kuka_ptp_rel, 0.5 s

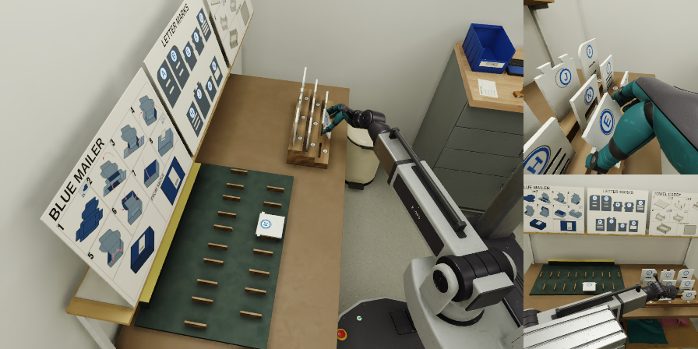R joints 87 90 114 23 -36 26, 177 -759 114, 62 -29 -73, -36 -93 7, 91, tips 15 -8 122, 21 98 121, 4 97 123, -12 93 119, -28 93 103. Torso joints 546. Base. Camera 676 371 1139, -14 -65 -75, -98 19 3

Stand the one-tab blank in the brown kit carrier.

PTP_REL {A1 1.24, A2 -1.86, A3 37.1, A4 10.30, A5 3.33, A6 -5.98}
GRIP(75.9)
